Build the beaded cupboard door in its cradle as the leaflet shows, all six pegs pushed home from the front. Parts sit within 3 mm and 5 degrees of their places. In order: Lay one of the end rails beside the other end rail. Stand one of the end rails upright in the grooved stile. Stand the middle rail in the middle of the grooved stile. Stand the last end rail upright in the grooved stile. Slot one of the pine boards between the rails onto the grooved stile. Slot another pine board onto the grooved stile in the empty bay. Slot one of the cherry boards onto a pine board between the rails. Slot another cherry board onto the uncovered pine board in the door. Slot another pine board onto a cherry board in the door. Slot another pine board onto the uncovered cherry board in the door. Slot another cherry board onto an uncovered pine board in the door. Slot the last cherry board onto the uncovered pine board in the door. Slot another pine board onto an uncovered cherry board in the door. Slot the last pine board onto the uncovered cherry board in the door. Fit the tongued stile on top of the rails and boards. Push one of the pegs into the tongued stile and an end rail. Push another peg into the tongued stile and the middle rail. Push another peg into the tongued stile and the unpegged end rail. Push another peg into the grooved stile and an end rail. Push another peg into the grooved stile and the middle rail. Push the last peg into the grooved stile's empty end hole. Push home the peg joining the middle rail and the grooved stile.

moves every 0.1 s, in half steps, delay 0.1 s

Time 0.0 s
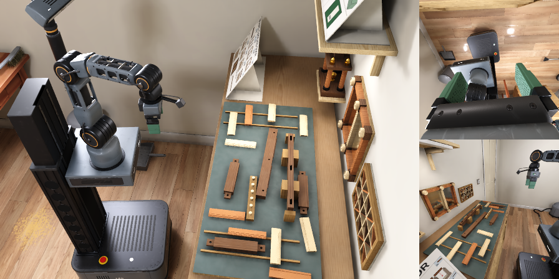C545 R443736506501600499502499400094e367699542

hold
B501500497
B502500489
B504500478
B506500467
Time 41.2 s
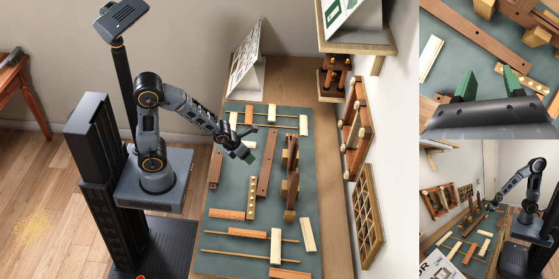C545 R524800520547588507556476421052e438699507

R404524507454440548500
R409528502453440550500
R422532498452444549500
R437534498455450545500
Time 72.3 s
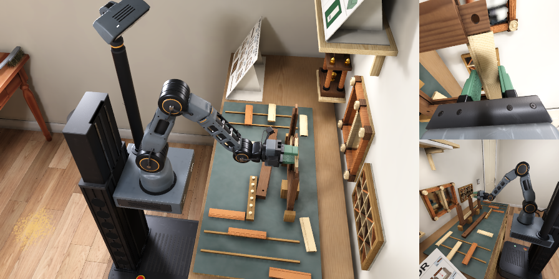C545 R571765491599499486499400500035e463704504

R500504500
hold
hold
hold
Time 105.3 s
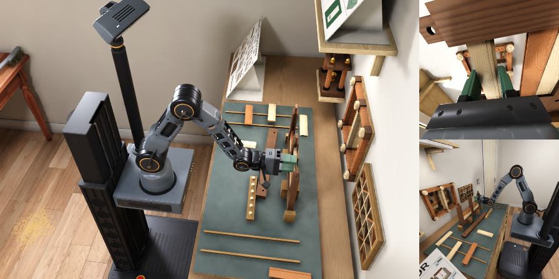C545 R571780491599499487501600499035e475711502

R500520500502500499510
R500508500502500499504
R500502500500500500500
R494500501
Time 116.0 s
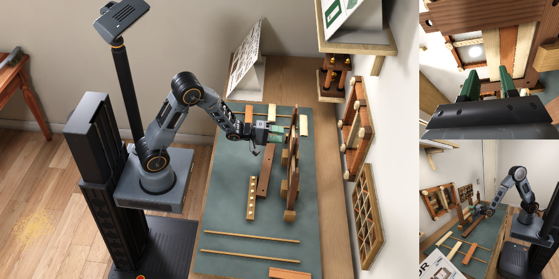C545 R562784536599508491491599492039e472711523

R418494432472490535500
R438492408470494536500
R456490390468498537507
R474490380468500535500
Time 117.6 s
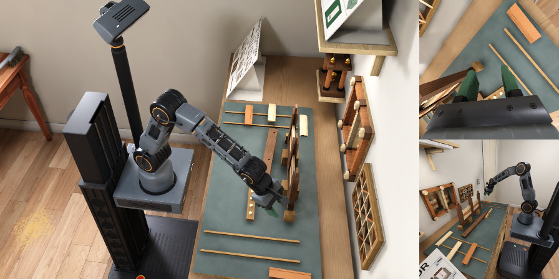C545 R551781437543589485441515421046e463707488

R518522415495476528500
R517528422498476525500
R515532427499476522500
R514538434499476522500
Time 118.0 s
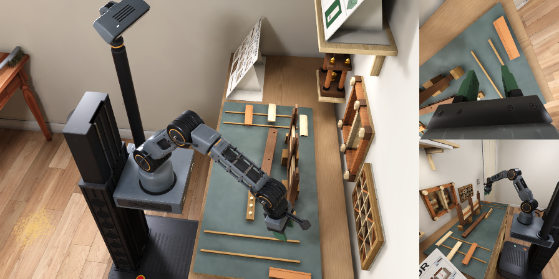C545 R554787419526596490456503410046e476720474

R513544441499476522500
R512550448501476522500
R509556456503478521500
R506568466504480518500
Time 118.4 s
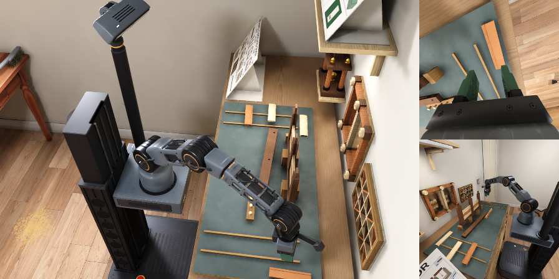C545 R556799408510599495473498404046e486738463

R506576475505482515500
R502566486503488512500
R499546494502492508500
R499520498
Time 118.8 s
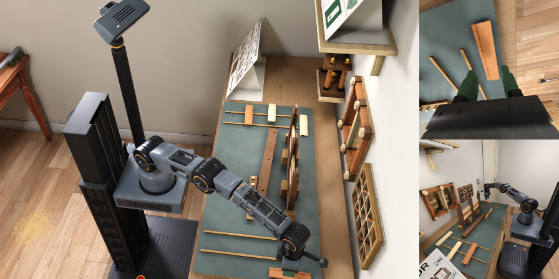C545 R557812404501600499482499402046e491753459

R502508499
hold
hold
R500506500
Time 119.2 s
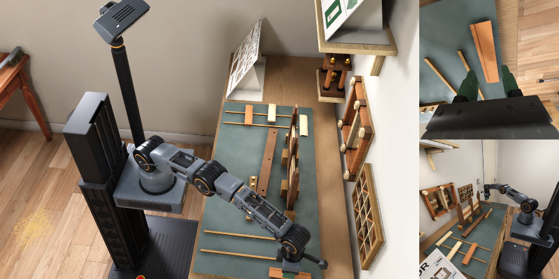C545 R557814404501600499483499401046e492756458

R500516500
R500530500
R500540500
R500538500502500499500
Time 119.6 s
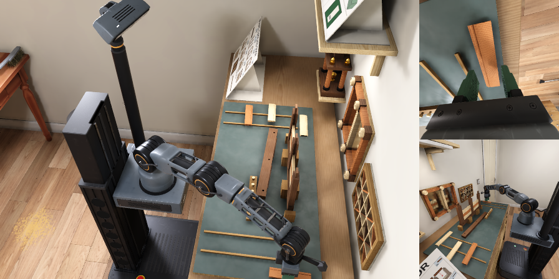C545 R557820404501600499483499401046e492758458

R500530500
R499522498
R500512500500500500481
R500504500
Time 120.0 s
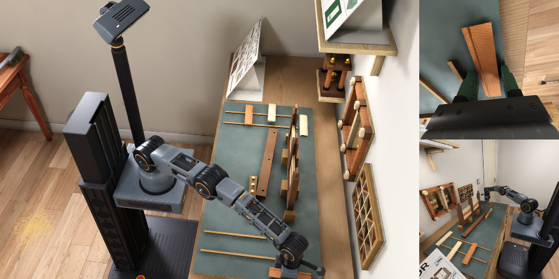C545 R557825404501600500483500401046e493760458

hold
hold
hold
hold
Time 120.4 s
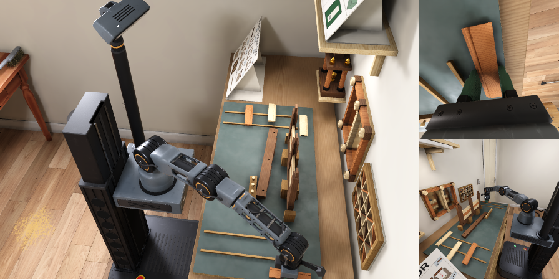C545 R557825404501600500483500401036e493760458

R500498500
R500492500
R500480500
R500458500497498499500
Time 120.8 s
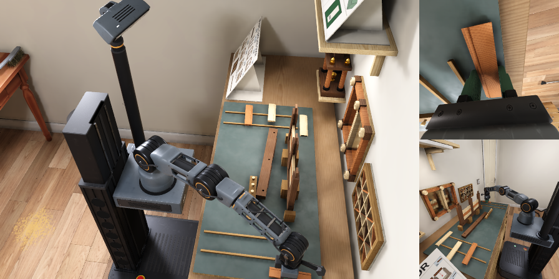C545 R557823404501600500483500401035e492759458

R501438502496496495500
R500424509491492491500
R500418515487486486500
R497418521485482483500
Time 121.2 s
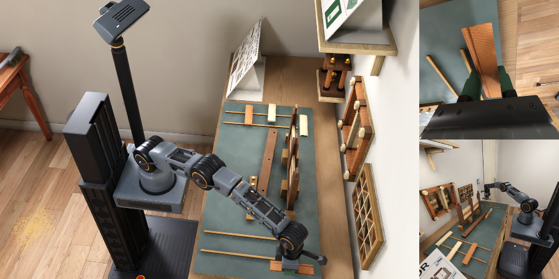C545 R557807405508599493490494401035e488743462

R495424528483478482500
R494428536480476481500
R492430541477476480500
R491430548475474479500
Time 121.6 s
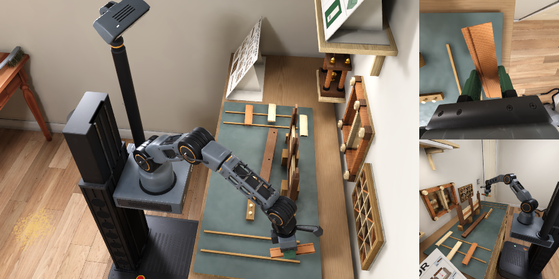C545 R556791413525595481505479402035e478722472

R489430558474470477500
R489430567471468476500
R490428573466468474500
R488428580462466471500
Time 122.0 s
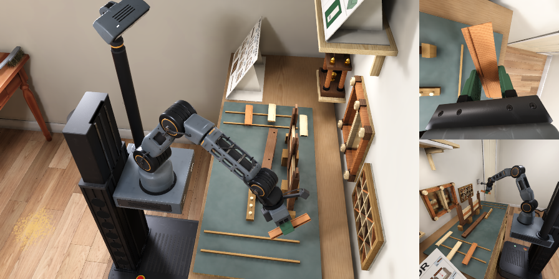C545 R554775427548582468521454414035e462707487

R488428589460464470500
R488428598456464467500
R490430603455462464500
R493434609455462464500
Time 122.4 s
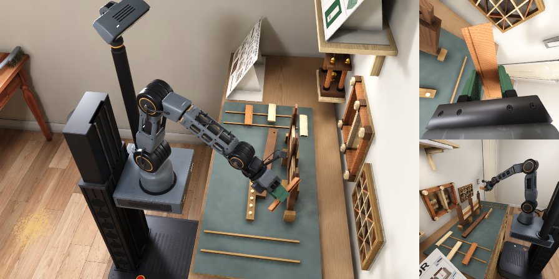C545 R551758449576554463526423442035e443700502

R497440614455464464500
R509448619456464461500
R520458621456464463500
R541480609461468467500
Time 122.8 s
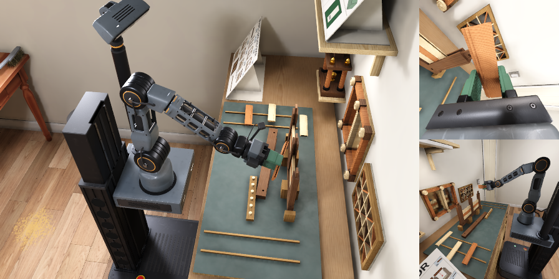C545 R551748471593522471514405474035e432699507

R559504590466474474500
R573530559475482483500
R575542529485490491500
R559538508492494497500
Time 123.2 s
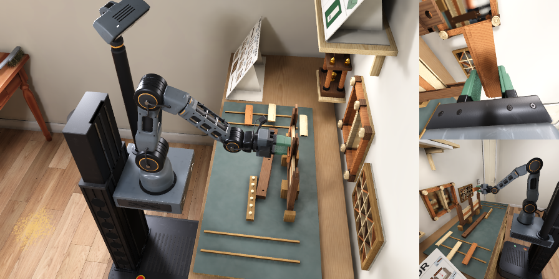C545 R566751489599500486500400499035e449700504

R537528499497498499500
R516514497
hold
hold
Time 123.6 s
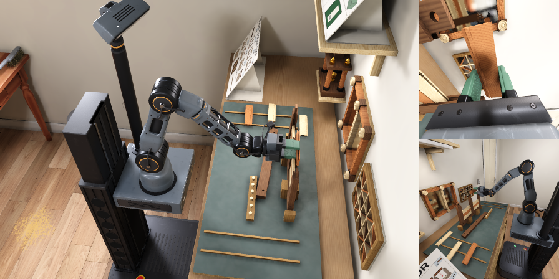C545 R571754489599499487499400500035e455702504

hold
R502504499
R500510500
R500518500
R501526502
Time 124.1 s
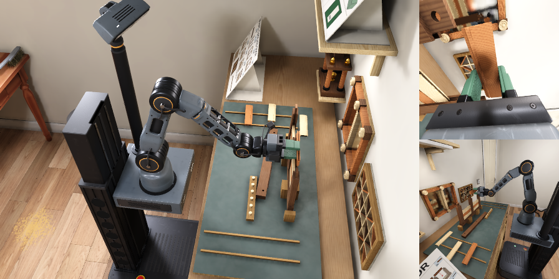C545 R571756489599499486499400500035e457702503

R500528500
R500528500
R500524500
R500520500
